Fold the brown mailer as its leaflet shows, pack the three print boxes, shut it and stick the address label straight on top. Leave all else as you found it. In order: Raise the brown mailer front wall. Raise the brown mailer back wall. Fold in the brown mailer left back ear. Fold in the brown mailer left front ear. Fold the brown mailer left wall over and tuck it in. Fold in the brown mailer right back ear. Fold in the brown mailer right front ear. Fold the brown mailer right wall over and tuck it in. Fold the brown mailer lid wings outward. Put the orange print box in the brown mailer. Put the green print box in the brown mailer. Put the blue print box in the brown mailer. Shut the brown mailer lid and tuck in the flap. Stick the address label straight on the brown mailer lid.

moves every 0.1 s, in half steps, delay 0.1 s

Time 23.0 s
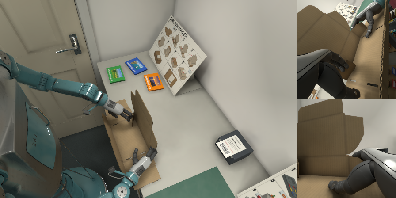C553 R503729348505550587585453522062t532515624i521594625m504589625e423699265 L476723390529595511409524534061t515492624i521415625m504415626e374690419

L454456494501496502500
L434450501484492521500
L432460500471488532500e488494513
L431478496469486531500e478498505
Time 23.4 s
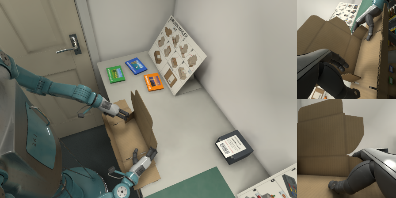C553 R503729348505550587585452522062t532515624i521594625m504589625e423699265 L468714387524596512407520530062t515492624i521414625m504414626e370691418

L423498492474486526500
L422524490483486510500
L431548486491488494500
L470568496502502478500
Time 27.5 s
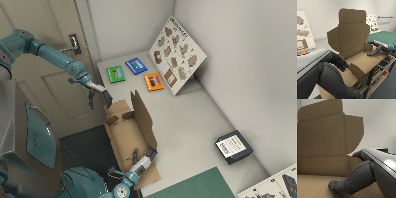C553 R503729348505550587585453522061t532515624i521594625m504589625e423699265 L447710398507574434400504494062t515492625i521414625m504414626e355652452

L501504502
hold
hold
hold
Le497506497
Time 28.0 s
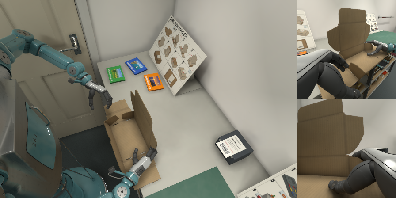C553 R503729348505550587585453522061t532515624i521594625m504589625e423699265 L447710399507575434400504494062t515492625i521414625m504414626e355652452

Le490520489
Le484530483
Le483536479
Le482540474
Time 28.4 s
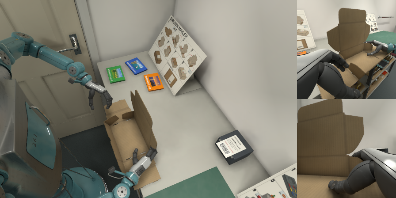C553 R503729348505550587585453522061t532515624i521594625m504589625e423699265 L447710398507574434400504494062t515492625i521414625m504414626e354656450

Le481544470
Le483548464
Le486552461
Le488548461
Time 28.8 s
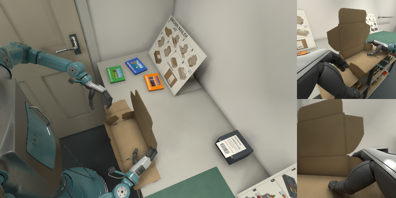C553 R503729348505550587585453522061t532515624i521594625m504589625e423699265 L447710399507574434400504494062t515492625i521414625m504414626e349667442

hold
hold
hold
hold
L505506503498496501500
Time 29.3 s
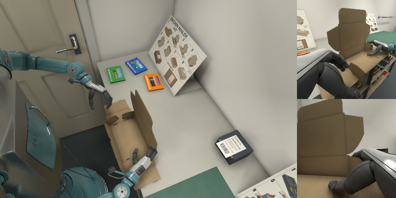C553 R503729348505550587585453522061t532515624i521594625m504589625e424699265 L447710399507575434400504494062t515492625i521414625m504414626e348671439

L511516505494488500500e499504496
L516530509491480502500e499504496
L519542513489474501500e499502498
L521550516485466500500e499502498
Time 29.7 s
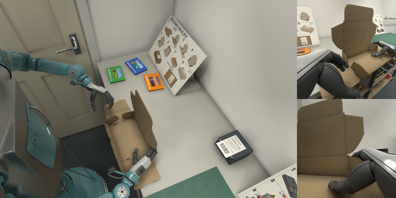C553 R503729348505550587585453522061t532515624i521594625m504589625e423699265 L449714400513571431401503484062t515492625i521414625m504414626e348671438

L518558519484462498500e497504495
L511564522483460495500e497504495
L503566521481460493500e497504495
L491562518482462491500e493506494
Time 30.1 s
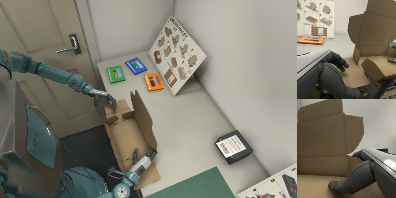C553 R503729348505550587585453522061t532515624i521594625m504589625e423699265 L453726403534562429410501457062t515492625i521414625m504414626e348672438

L478556513480468489500e496506493
L462564511478474490500m498498500e494506492
L450568509477480492500m494499501
L441564505478486496500i498500500m490504501
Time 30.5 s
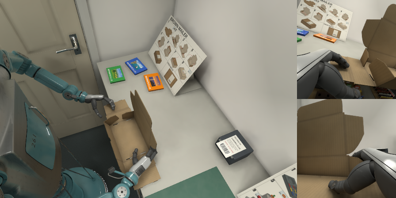C553 R503729348506549587585452522061t532515624i521594625m504589625e423699266 L449732404560541431422508437067t515491625i525411625m516407625e348673437

L436560499477490502500i497503500m487509500
L436552498478494505500i498501500m483518500
L439546494479496509500i497503500m480525500
L446540494482498512500m479528501
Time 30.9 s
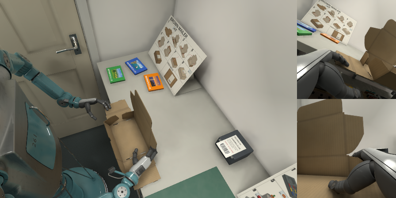C553 R503729348505550587585452522061t532515624i521594625m504589625e423699265 L441734403565526429425510435075t515492625i524411625m520393624e347674436

L455538496487498517500i496505500m478534499
L467538499490498520500i496506500m478536499
Li496506500m479540496
Li497505500m479542495
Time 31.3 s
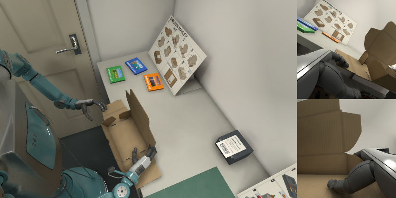C553 R503729349505549587585453522060t535515624i521591625m504589625e423699265 L437734402566521427425508435071t515492625i521414625m520397625e346674435

Lm481544492
Li500499500m483541491
Li501494500m486537490
Li501492500
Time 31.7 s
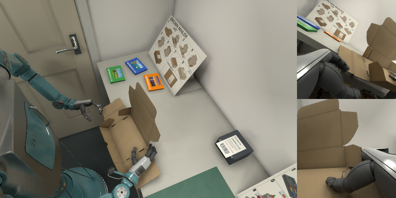C553 R502729348504549587586453523058t541517622i521591625m504589625e424699264 L434738402565524428425504434047t515492625i521420625m502440618e345674435

Li500495500m498499500
L507510504496500507500i498492500m500478508
Li498491500m502476508
Li497490500m503480506
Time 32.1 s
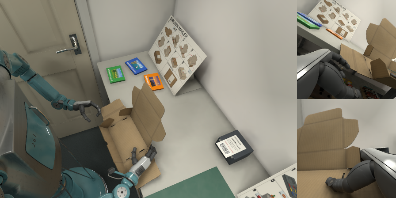C553 R503729348504549587586454523059t541516622i521591625m504589625e424699264 L434738402565523428425502434051t515491625i523421625m500431622e345674435

Li497489500m503489503
L510510503i497488499m502494501e492506492
Li496487499m501497500e481512478
Li496486500e477516471
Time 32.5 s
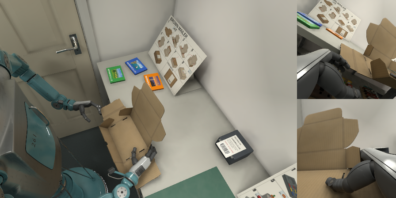C553 R503729348504549587586454523059t541516622i521591625m504589625e424699264 L434738402565523428425502434059t515492625i524420625m504415625e344674434

Li495485500e477516469
Li494485499e479516470
Li494484498e482516468
Li493484498e484516469
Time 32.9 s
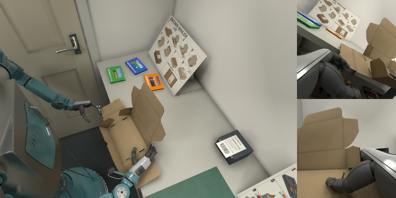C553 R503729348504549587585453523059t541516622i521591625m504589625e424699264 L433738401565523427425502434060t515492625i522418626m504414625e337678426

Li493483498e486516467
L518516511500498508500t500498500i497497500m501503500e497516474
L547536525496498515500t500493500i499503500m501509500e533522494
L569546535494498521500t500490500i499505500m501512500
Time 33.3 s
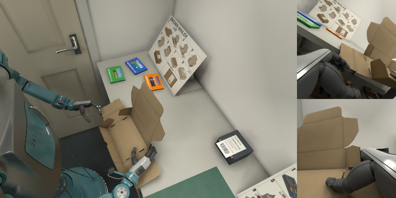C553 R502728348504549587585453523059t542516622i521591625m504589625e424698264 L436739403565523427425500433052t515489625i522427625m504418625e337681421

L559518528497500520500t500490500i499500501m500507500
Rt470492503i500496500m500496500 L537476516502502517500t500497500m500505500
L539442508519514522500t500496500m500503500
L541424503536524526500i500482504
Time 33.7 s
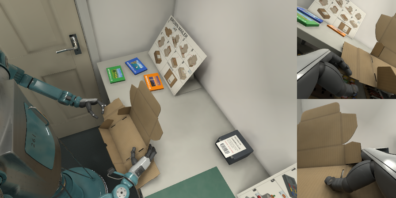C553 R502729348503549587586454523056t542516622i521588625m504587625e424699264 L442737406562529427425494434032t515482625i521443622m504426625e340680425

L536422491549528517500i499483503
L529428477554528506500i499488501
L523442467557524497500i499492500
L519456461556516490500i500496500
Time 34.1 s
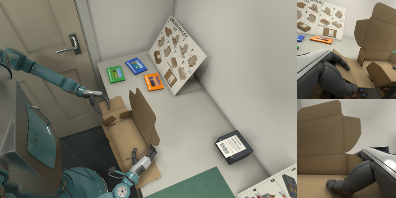C553 R503730349504550587586454522058t537514623i519589625m504585626e424699265 L448723403544561434414506449039t515479625i521423626m504427625e342668439

L514472454554504485500i500502500
L510484449550496482500i500505500e476564425
L506492446548494482500i500506500
L504496445546492481500i500506500
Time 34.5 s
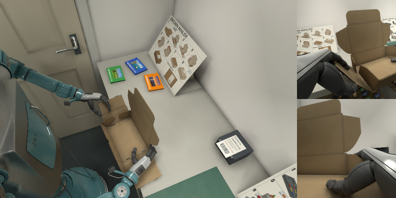C553 R503730349504550587586454522059t537513623i520589625m504585626e424699265 L451718395550577460415533458039t515479625i521423626m503427625e340675431

L504502445545486485500i500505500m502501500
L504508447542478489500i500505500
L505512452539470494500
L508516461535464499500i499504500e504532339
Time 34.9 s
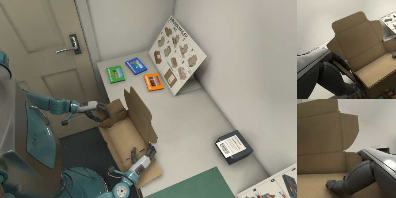C553 R502729349504549587585453523059t538513623i521589625m504585626e424699265 L452717385561579497426555461037t514479625i522427626m504427625e335690396

L522518471534464503500t501500499m502502500e534526387
L537518479534472505500e559526443
L542516489525496515500t506502500i498504499e563524513
L538518496516518527500t509501501e558518555
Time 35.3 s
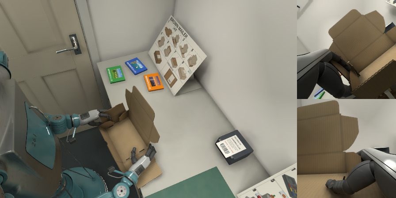C553 R502730349504550587586454523059t538513623i520589625m504585626e424699265 L456718382557579525432562461035t507479623i522429626m505428625e341694382

L532520498511530536500t512500501e553512566
L524524496510530542500t513500502i499500500e556508561
L520528493510528546500t512500502m501500501
L520532489511526551500t512502501i500499500
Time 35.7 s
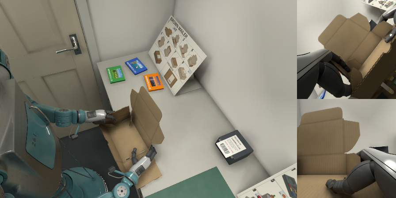C553 R503731349504550586587455522059t538514623i517591625m504585626e424699265 L460718382542587525414547482034t511477624i520430625m502427625e351697394

L519536484512526557500t512503501i501498500
L517542484511524561500t512503500m505502500
L517548484512524563500i501498500m507503500
R506504502500500500500 L508504502499500502500t508500499i500499500m509504500
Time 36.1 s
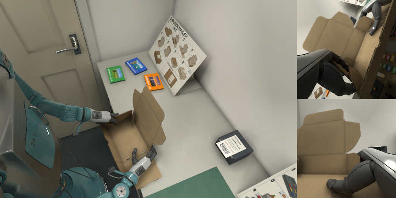C553 R503731348505551586587455521059t537515623i515593624m504586625e424699265 L461718381519591537402520501037t518480625i521429625m497428625e368698399

L505504503t506498499m511504500
Lt503497499i500501500
R498506501 Lt500496500m507502500
Lt499495500m506501500
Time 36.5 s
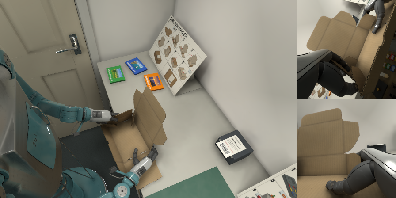C553 R504730348504550587589458520061t536512623i517590625m504586625e425699263 L462717383526590536404529496036t522481624i522428625m502430625e364698399

L503508490494504507500t498499500i499497500m507498500
R497510503 L498506491486496505500t497500500m507497500
R497514503 L494504492477486502500t496501500i499496500
R497518503 L491500494473482501500t496501500i499498500m508498499
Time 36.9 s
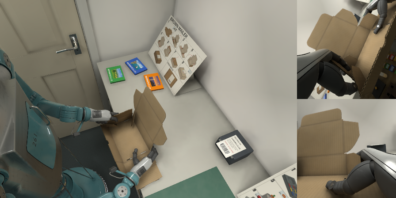C553 R504730348504549587589458520061t536512623i517590625m504586625e425698264 L461717382524592532405529489038t519479625i522426625m503426626e363698398

R497520503 L491496494471482501500
R497520503 L490492497471482499500t498501500
L487488501470482496500t499501500i498502500m505503499e488498497
L483480508469488494500i498503500m505504499e478494519
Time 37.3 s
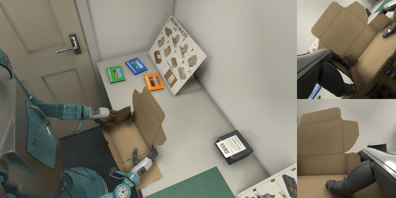C553 R504731348503549587588458520061t538512623i519590625m504585626e425698265 L458716382523596516410527466042t515480625i522422626m506423625e360699392

L481470516467496491500t500501500i498504499
L480454522467500493500t500499500i498503499m501501500
L484440523469500498500t500495499i498505499m498502500
L502436525478502506500t501491498i499508499m498503499
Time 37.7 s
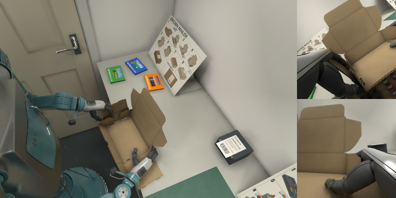C553 R504731348503548587588458520060t541513622i519590625m504585626e425698265 L454709384527596497412524458042t515480624i522422626m506423625e356697396

L520438526484502512500t501490498i499508499m499503499
L518460517491502510500t500505500i499500500m499500500
L509486505t499508501i500497501
Lt499509501m500499501
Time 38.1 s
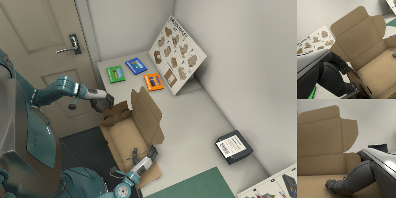C553 R504731349503549587588457520060t538513623i520590625m504585626e424698266 L456699388521597487411514457034t515476623i521428625m504426625e366698400

Lt500503501
L506502500500502500500t500503501i500497500m500497501
L529494493501514502500t500507500i500492499m500490500
L555488488503530505500t500512500i500487500m500483500
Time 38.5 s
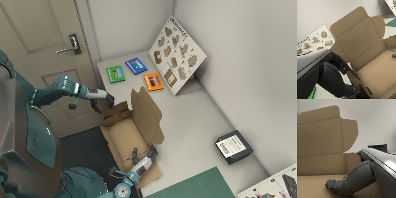C553 R504731349504549587588457520060t538513623i520590625m504585626e424698266 L458698387520597487409514461046t515484625i521423625m504422626e370697401

L563498482506544508500t500516500i500484500m501480499
L558512476508552510500m501481499
L553518471508556510500m501487499
L551520470506558508500
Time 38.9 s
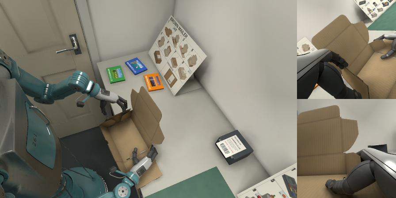C553 R504731349504549587588457520060t538513623i520590625m504585626e424698266 L469699383510599486401509491079t515499625i521408626m504402625e382695406

L551524470506558508500
L549530470506558508500t501499500m500506501
L546550469507558504500m499509501
L538570467508556500500t501496500
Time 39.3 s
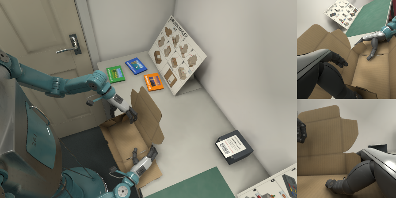C553 R504731349504549587588457520060t538513623i520590625m504585626e424698266 L480706375498600491408502539084t516503624i521407625m505403625e397688412

L532588467509554498500t500495500
L529596470509552498500t498494500
R501518498495500495500 L517604482505538497500t493488501m500501500
R508504502499500502500 L505502503500498500500t491483503i500497500m500498500
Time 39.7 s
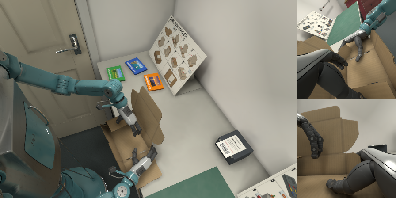C553 R504731349504549587588457520059t537514623i519591625m504585626e424698266 L485715369494600499425496566096t527518621i521407625m504406625e405684411

R508504502 L502496509496494499500t488474505
R504506501497500495500 L508502502t488478502
Lt490485500i500499500m500499500
R501510498 Lt489488500
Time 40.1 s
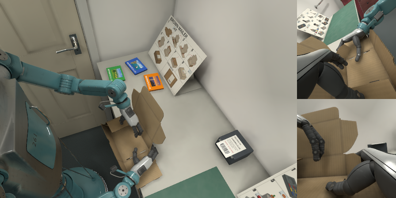C553 R504730349503548588589459519062t535510623i519589625m504585626e425698265 L486714370491600501425493565081t518500624i521404625m504404625e409682410

Lt492492500
Lt494494501
Lt496497501
Lt497499501
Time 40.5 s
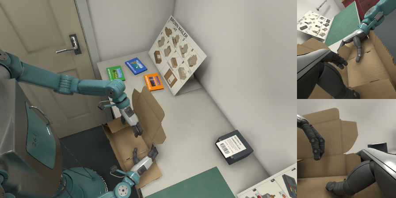C553 R504730349502548588589460520063t535510623i519589625m504585626e425698265 L486714370493600500425495565076t511495625i521403625m504404625e408683410

Lt498501500
Lt499503500
R501512498 L497506503t500504499i500501500
R501516498 L498490499499500498500t501505499
R501518498 L504476493498502493500t502506499
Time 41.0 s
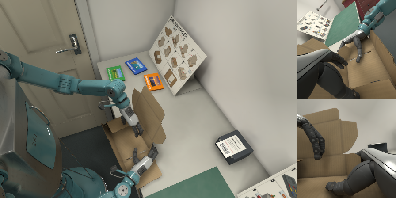C553 R504730349502548588589460520063t535510623i519589625m504585626e425698265 L486714370493600500425495566077t511496625i521404625m504404625e408682410

R501518498 L513470476498506485500t503504500e504492507
L516476471498506485500t503502500e506488510
L511488482498504491500t503501500e502492507
hold
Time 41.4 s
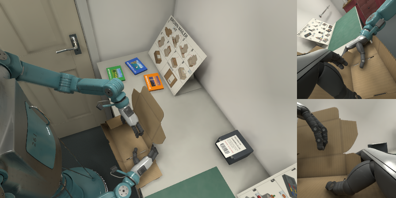C553 R504730349502547588589459520062t535510623i520589625m504585626e425698266 L488708365502600499427502568083t513503624i521404625m504404625e409680412

Lt501500500
hold
hold
hold
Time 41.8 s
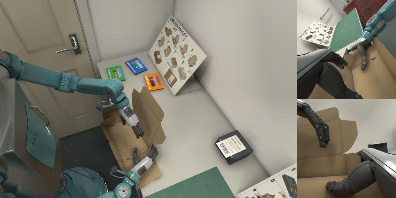C553 R504730349502547588589460520062t535510623i520589625m504585626e425698266 L489708365503600498427503569084t515503624i521404625m504404625e409680412

hold
L501504502501500498500
L496518507512506485500
L490532514525510469500
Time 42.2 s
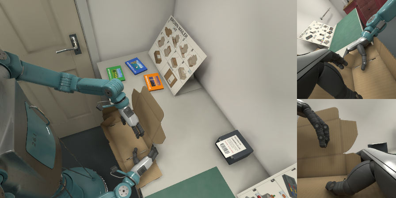C553 R504730349502547588589459520062t535510623i520589625m504585626e425698266 L489708365503600498427503569084t515503624i521404625m504404625e409681412

L487540517531512463500
L490546516531514463500
L493562512524512471500
L495578509515508481500
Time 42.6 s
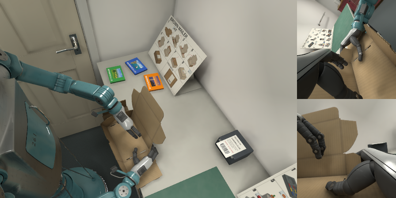C553 R504730349502547588589459520062t535510623i520589625m504585626e425698266 L487715369528595517435506575084t515503624i521404625m504404625e399685415

L496574507507502489500
L493562504
L491548504500500500500
R501514498 L490546508
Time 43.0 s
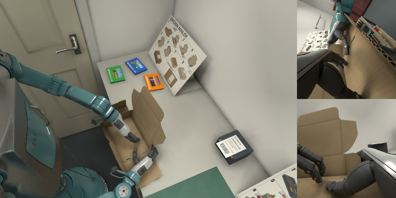C553 R504730349502547588589459520062t535510623i520589625m504585626e425698266 L486729370538590523438507578085t513504624i521405625m504404625e392688414

R502500499 L493544512t506498501
R502488501 Lt509497502
R499488504494494490500 L498542514t512498502
R496496507493486486500 Lt513498502
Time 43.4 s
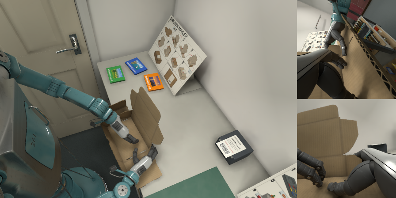C553 R504729349503548588589459519062t529511624i519589625m504585626e425698264 L485730369538589524437506578084t507503623i519404625m504404625e391689413

R497502510492482483500 Lt515497502i503500501
R497510512493482486500 Lt516497501
R497528510494488490500 Lt513499501i503501500
R496542507 Lt509495502i502504500m500502500
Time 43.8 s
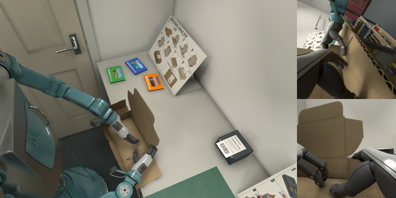C553 R503728350499551586584453529061t525512624i519590625m504585626e428697264 L485730369539589524438506578084t508503624i520404626m504404625e391689413

R494542507495502495500 L498542514497504505500t507490502i501507501m500503500
R493536504495508497500 L502542515497510505500t507488502m500504500
R491532502495510497500 L504542518497512503500t507489502i502506501m500502500
R492530500495510497500 L504542518497512503500t507491502
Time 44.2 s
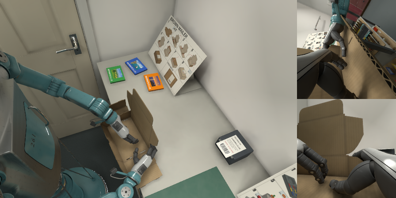C553 R503729350500550587583452528055t531519623i521591625m504585626e427698267 L485730369539589523439506579083t508503624i518405625m504407625e392688414

R492528498495510497500 L506540516497514503500t508493502i503504501m500499500
R492528498495510497500 L506540516498512506500t509496502i503503501
R496528499495508497500 L503540513498508506500t509497502m500498500
Lt510498501i502502500
